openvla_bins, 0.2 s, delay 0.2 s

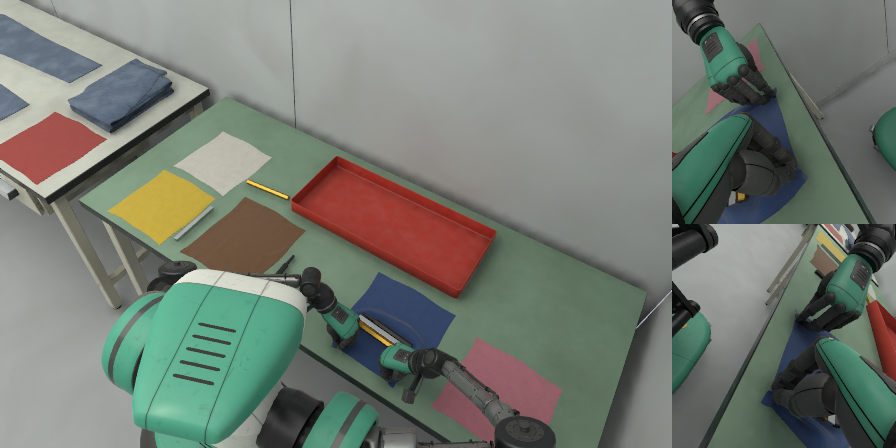R 140 398 1323, -2 65 76, -79 -48 39, 0, tips 14 41 125, 21 52 126, 5 52 126, -13 47 121, -28 49 109. L 14 326 1381, -2 66 75, -85 -40 34, 0, tips 14 -40 125, 22 -50 126, 4 -49 125, -13 -47 122, -28 -49 110. Base. Camera 1274, 3 -65 -76

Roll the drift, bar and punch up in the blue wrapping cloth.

131 119 124 126 126 129 0 128 128 128 128 128 128 128 128 128 128 128 128 128 128 128 131 119 124 126 126 129 0 128 128 128 128 128 128 128 128 128 128 128 128 128 128 128 128 128 128
